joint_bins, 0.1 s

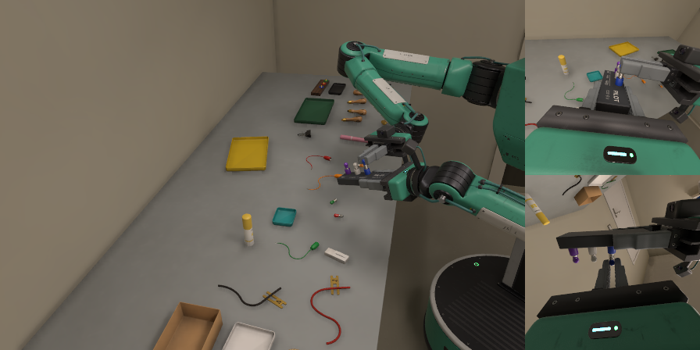R joints 104 58 -111 134 -7 -67 118, 615 -199 248, 99 16 1, -16 95 27, 9. L joints 78 18 -72 91 98 -38 160, 627 -164 211, 14 -92 -37, -99 -15 0, 43. Torso joints 537. Camera 1309 458 832, -43 -71 -55, -83 55 -7

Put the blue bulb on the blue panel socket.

127 128 128 128 127 127 128 1 128 128 128 128 128 128 128 78 128
